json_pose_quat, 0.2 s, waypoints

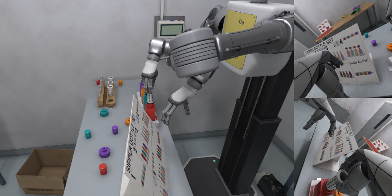R 483 -79 226, 4 2 -100, 50 86 4, 25, tips 15 28 134, 26 69 135, 7 69 136, -11 47 60. L 403 140 207, 0 0 -100, -94 -34 0, 104, tips 9 10 133, 25 -112 135, 6 -113 135, -11 -113 131. Base. Camera 623 790 696, -12 -85 -51, -99 14 1
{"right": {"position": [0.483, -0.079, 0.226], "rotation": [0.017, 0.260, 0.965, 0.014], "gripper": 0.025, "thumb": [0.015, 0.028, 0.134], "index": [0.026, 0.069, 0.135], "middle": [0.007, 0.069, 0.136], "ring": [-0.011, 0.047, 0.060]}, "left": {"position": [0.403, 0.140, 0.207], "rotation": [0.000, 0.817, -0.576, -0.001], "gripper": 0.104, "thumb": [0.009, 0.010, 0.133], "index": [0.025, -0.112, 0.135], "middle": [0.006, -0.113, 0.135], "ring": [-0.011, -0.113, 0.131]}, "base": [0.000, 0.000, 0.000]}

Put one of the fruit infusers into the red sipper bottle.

{"right": {"position": [0.483, -0.079, 0.213], "gripper": 0.010, "thumb": [0.015, 0.043, 0.130], "index": [0.025, 0.062, 0.134], "middle": [0.007, 0.062, 0.133]}}
